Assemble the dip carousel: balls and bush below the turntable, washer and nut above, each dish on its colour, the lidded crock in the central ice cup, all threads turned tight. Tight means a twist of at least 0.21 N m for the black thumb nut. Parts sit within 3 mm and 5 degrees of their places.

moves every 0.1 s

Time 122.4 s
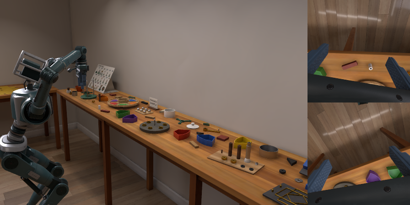C515 R385593715500600500457500590110e353568654 L359615797500600500457501590110e293573831

hold
R500498500 L500498500
R500494500e500494500 L500494500e500494500
R500488500e500487500 L500487500e500487500
R500482500e500481500 L500481500e500481500
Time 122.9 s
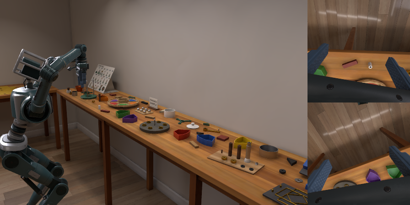C515 R385589715500600500457500590110e353565654 L359611797500600500457501590110e293571831

R500476500e500479501 L500477500e500479499
R500474500e500478502 L500475500e500478499
R500476500e500478501 L500476500e500479499
R500479500e500479500 L500478500e500479500
R500479500e500479500 L500479500e500479500
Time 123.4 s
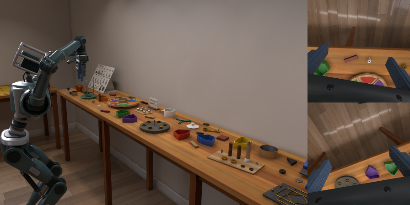C515 R385576715500600500457500590110e353554655 L359598797500600500457501590110e293559831

R500479500e500479500 L500479500e500479500
R500480500e500479499 L500480500e500479500
R500481500e500479499 L500481500e500479500
R500479500e500479500 L500479500e500479500
R500478500e500479500 L500478500e500479500
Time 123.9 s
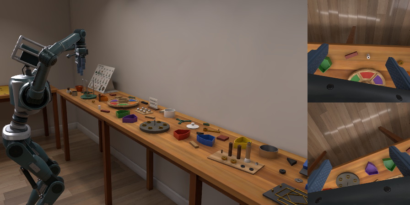C515 R385565715500600500457500590110e353543655 L359587797500600500457501590110e293548831

R500478500e500479500 L500478500e500479500
R500480500e500479500 L500480500e500479500
R500480500e500479500 L500480500e500480500
R500480500e500480500 L500480500e500480500
R500482500e500481499 L500483500e500481501
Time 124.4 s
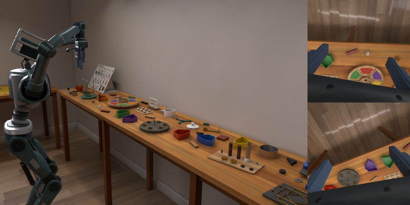C515 R385554715500600500457500590110e353532655 L359576797500600500457501590110e293537831

R500488500e501482497 L500488500e500482502
R500495500 L500494500
R500499500
hold
hold
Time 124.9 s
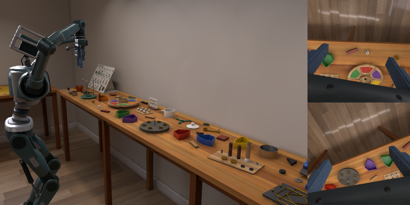C515 R385552715500600500457500590110e353527654 L359574797500600500457501590110e293533831

hold
L504511505
L509525512
L515540520
L518550525e510518515
L520557528e512520514
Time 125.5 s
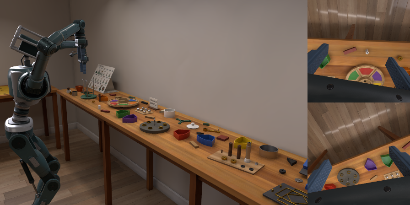C515 R385552715500600500457500590110e353527654 L364589805500600500457500590110e296539837

L521559528e514523513
L521559529e516527512
L521559529e517528510
L521560529e518528508
L522559529e519531507
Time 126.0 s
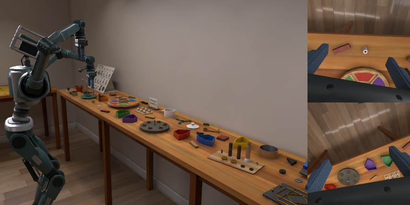C515 R385552715500600500457500590110e353527654 L375621820500600500457500590110e304553843

L521557528e519539509
L520553526500500500460
L515542521500500500460
L511529514501500499460
L506514507501500499460
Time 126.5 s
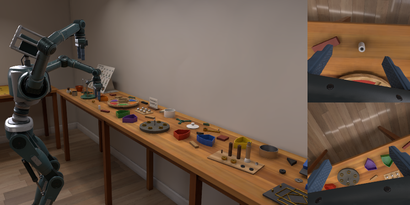C515 R385552715500600500457500590110e353527654 L383645832499600499457500590095e313569845

L502504502500500500460
L501500500500500500460
L500499499500500500468
hold
hold
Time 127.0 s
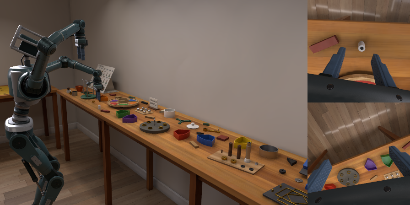C515 R385552715500600500457500590110e353527654 L384647833500600500457500590045e313570845

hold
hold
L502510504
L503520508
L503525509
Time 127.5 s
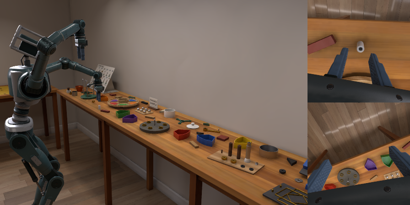C515 R385552715500600500457500590110e353527654 L385653836500600500457500590040e314573845

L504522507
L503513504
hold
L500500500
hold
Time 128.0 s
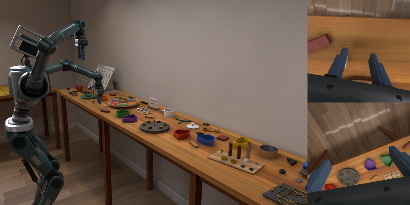C515 R385552715500600500457500590110e353527654 L386657837500600500457500590040e316577845

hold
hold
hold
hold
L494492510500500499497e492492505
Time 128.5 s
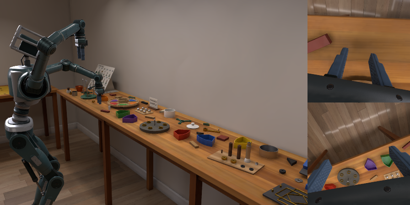C515 R385552715500600500457500590110e353527654 L386657837500600500457500591040e315577845

L486482521e482489512
L478472533e470492520
L473465541
L470462545
L471463543
